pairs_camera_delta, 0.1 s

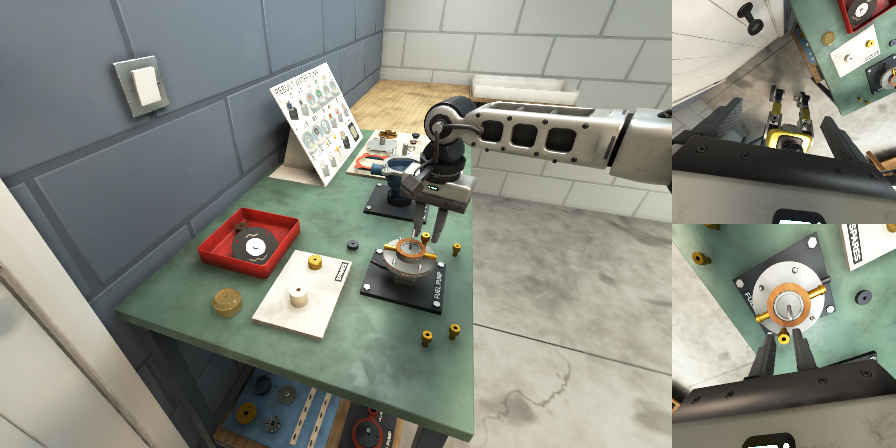R 170 15 588, 0 81 59, -86 -30 41, 25. L -267 -94 134, 0 81 59, 91 -25 34, 110. Base. Head -25 36. Camera 460, 0 -81 -59

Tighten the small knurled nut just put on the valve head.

R: position x=+0 y=+1 z=+1 rotation rx=+0.0 ry=-22.2 rz=-16.2 | L: position x=+0 y=+0 z=+0 | base forward=+0 left=+0 turn_left=+0.0
